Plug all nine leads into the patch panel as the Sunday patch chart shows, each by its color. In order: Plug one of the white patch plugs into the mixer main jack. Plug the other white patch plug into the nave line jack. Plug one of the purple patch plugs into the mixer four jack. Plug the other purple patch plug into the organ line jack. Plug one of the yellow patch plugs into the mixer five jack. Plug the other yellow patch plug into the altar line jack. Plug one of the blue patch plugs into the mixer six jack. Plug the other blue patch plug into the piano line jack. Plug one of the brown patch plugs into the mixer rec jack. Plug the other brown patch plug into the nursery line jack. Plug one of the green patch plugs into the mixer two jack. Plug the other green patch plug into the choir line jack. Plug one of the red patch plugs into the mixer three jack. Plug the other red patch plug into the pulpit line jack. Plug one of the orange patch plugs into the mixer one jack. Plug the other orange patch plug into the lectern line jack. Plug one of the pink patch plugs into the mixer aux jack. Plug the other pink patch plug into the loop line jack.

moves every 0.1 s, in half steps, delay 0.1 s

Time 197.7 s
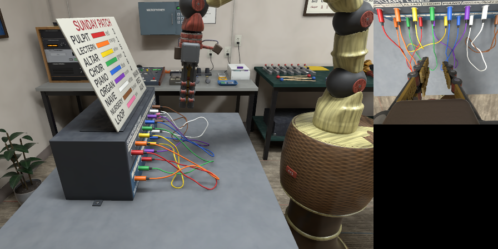C525 R496566442491600501502499600032e599467471

B490441500
B491445500
B493452500
B494463500
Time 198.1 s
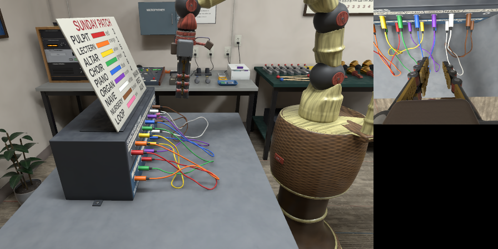C525 R492566467491600500502500600032e596467494

B496475500
B498488500
hold
hold
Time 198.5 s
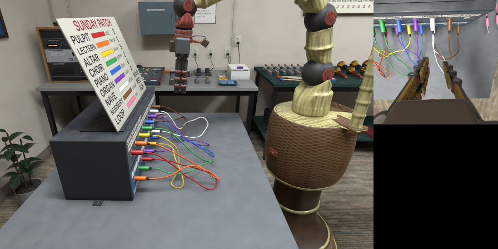C525 R491566476491600500502500600032e595467500

hold
R502496506498500501500
R502496506
hold
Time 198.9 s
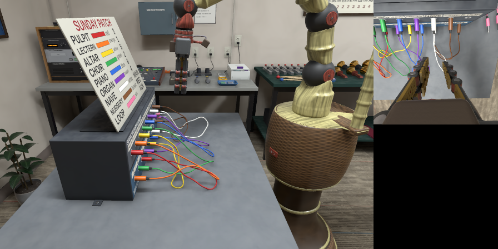C525 R491566475491600500501500600032e595467500

hold
hold
R510498503500522500500
R519500508501544502500
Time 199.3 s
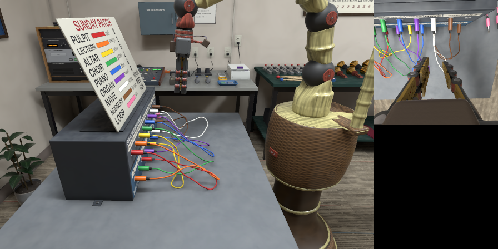C525 R491566475491600500503500600032e595467500

R524502514501558502500
R524506521501566502500
R522514531501572502500
R519518541501572502500
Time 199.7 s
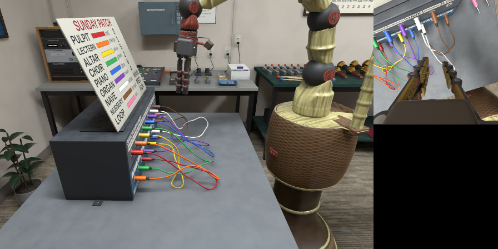C525 R495568478490599505546500589032e599466501

R516522553501572502500
R514524563501572502500
R513530571503572500500
R509534577503570500500
